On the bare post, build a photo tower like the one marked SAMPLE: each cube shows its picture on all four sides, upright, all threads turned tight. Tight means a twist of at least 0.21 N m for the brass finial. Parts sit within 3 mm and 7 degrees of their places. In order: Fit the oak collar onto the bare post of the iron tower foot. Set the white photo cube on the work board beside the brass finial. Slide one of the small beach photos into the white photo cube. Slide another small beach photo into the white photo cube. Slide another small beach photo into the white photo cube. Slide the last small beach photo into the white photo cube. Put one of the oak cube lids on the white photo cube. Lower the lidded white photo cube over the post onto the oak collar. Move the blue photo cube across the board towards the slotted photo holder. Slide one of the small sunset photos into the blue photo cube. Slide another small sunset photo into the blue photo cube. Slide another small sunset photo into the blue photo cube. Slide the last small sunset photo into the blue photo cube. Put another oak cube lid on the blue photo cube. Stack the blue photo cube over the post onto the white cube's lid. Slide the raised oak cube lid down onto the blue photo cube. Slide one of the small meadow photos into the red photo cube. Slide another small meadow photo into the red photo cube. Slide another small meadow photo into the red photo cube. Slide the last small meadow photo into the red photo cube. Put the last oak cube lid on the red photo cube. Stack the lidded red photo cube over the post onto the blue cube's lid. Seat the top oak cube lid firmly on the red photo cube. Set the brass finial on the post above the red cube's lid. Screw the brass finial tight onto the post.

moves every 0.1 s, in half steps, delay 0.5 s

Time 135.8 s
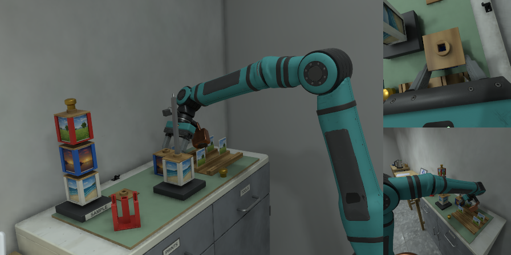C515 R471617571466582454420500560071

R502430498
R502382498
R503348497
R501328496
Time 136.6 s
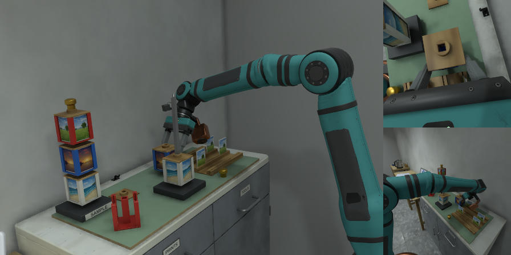C515 R471610571466582454420500560071

R503318495
R505318485
R511324470500498502500
R520340437
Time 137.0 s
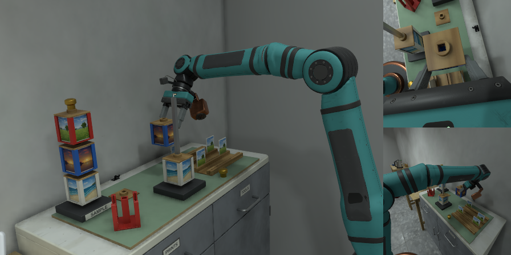C515 R471584571466582454420500560071

R530362406
R540400371
R548436351
R549470347
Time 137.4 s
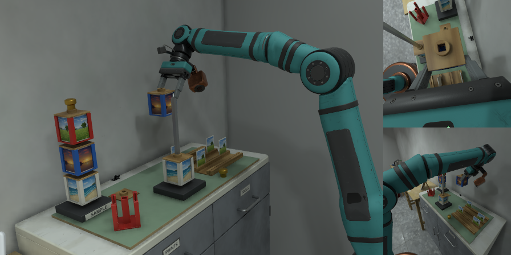C515 R471557571466582454420500560071

R547494357500498500500
R539506384
R529510410
R520506443
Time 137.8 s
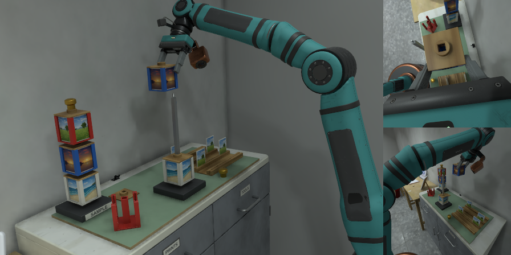C515 R475536560466582454419500559071

hold
hold
hold
hold
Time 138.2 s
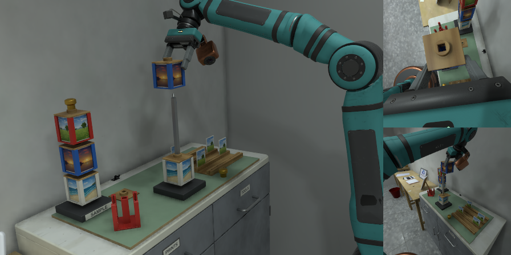C515 R482533538466582454419500559071

R502510498500498502500
R502524498
R502536498
R502540498
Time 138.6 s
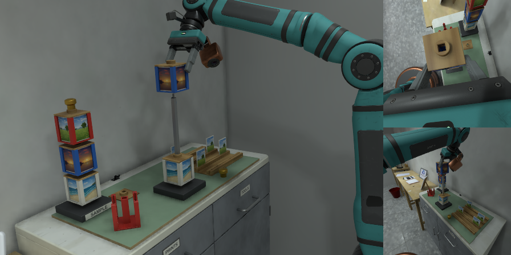C515 R484534531467582454419500558071

R502548498
R500562498
R500580498
R500592498
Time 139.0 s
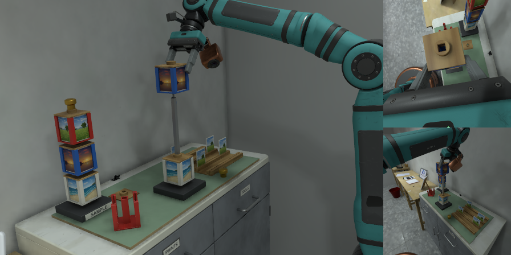C515 R484535531467582454418499558071

R502586498
R502574498
R502564498
R502564498
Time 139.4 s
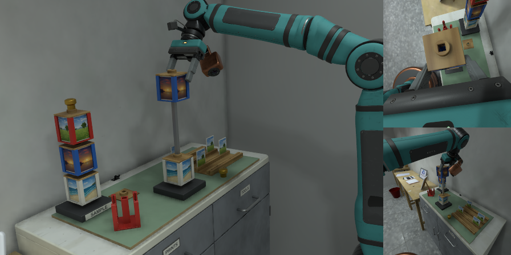C515 R484543531466582453418499558071

R502584498
R502608498
R502620500
R502620498500500498500
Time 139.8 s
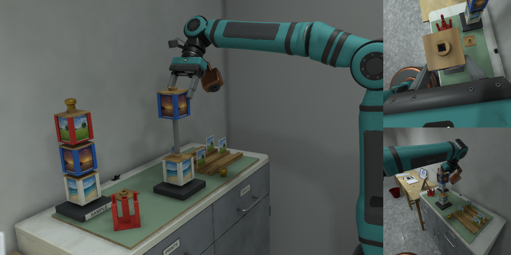C515 R484556531467582453418499558071

R502586498
R502562498
R502534498
R502516498500500500516
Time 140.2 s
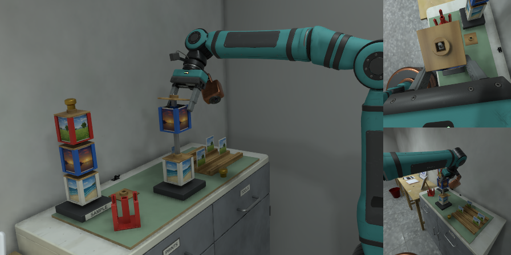C515 R484567531466582453418499558071

hold
hold
hold
hold
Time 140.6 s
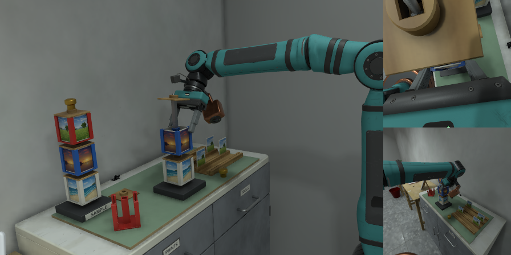C515 R484583531467582453418500558070

hold
R499468496498500502500
R498438491495500505500
R494410489491500506500
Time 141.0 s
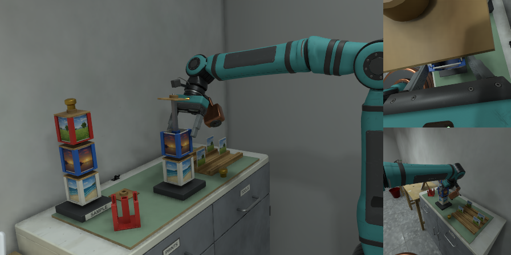C515 R484585531467582453418500558086

R495396485488500508500
R493390486488500510500
R491390484488500510500
R493398486490500508500
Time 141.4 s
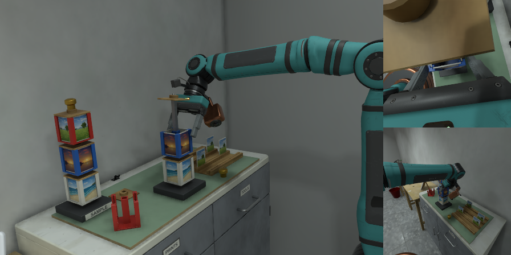C515 R484585531467582453418500558086

R495414487490500508500
R498442491
R499466494
hold
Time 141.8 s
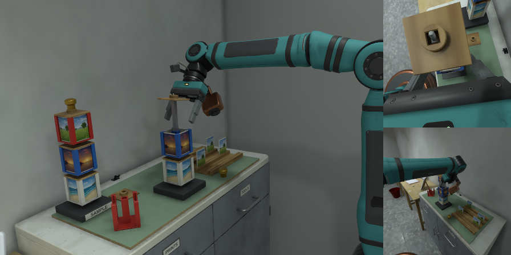C515 R483571530464578449418500558086

hold
hold
hold
R502498498500500500460
